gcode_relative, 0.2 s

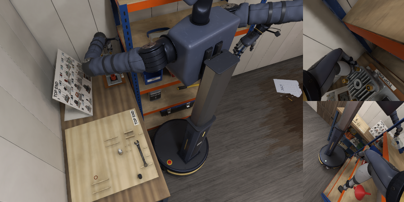R 18 -467 242, 0 0 -100, 13 99 0, 96, tips 15 -12 123, 21 106 124, 4 106 125, -13 107 122, -28 104 102. L 640 206 193, 0 0 -100, -85 52 0, 0, tips 15 -59 116, 25 -50 126, 5 -38 119, -10 -43 56, -22 -41 51. Base. Camera -420 559 1135, 47 -30 -83, -58 -81 -4

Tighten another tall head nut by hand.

T2 G91 G1 X0.5 Y-0.3 Z0.3
T2 M100 (thumb) -0.6 6.4 3.5
T2 M100 (index) 1.6 -4.4 2.0
T2 M100 (middle) 0.0 -4.1 2.2
T2 M100 (ring) 0.0 0.6 1.1
